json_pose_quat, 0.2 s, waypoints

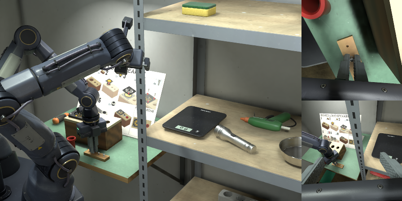R 298 -283 480, 72 48 -50, 51 -86 -9, 110. L 425 30 31, 0 -1 -100, 94 -34 0, 8. Base. Camera -610 -1095 876, 72 57 -39, 62 -79 -2
{"right": {"position": [0.298, -0.283, 0.480], "rotation": [0.172, -0.840, -0.207, -0.471], "gripper": 0.110}, "left": {"position": [0.425, 0.030, 0.031], "rotation": [0.003, 0.819, 0.573, -0.001], "gripper": 0.008}, "base": [0.000, 0.000, 0.000]}

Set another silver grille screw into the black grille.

{"right": {"rotation": [0.171, -0.840, -0.207, -0.472]}, "left": {"position": [0.426, 0.031, 0.043], "rotation": [-0.001, 0.822, 0.570, 0.001], "gripper": 0.000}, "base": [0.000, 0.000, -0.001]}
